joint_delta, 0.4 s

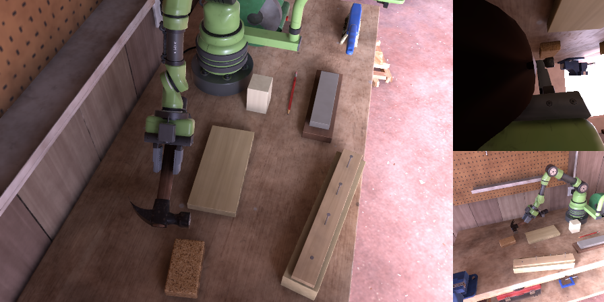R joints 2 51 111 157 31 -6, 423 7 105, 69 9 -72, -20 98 -6, 30. Camera 876 272 796, -60 -18 -78, -28 96 0

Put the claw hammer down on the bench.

R519594488508545514470
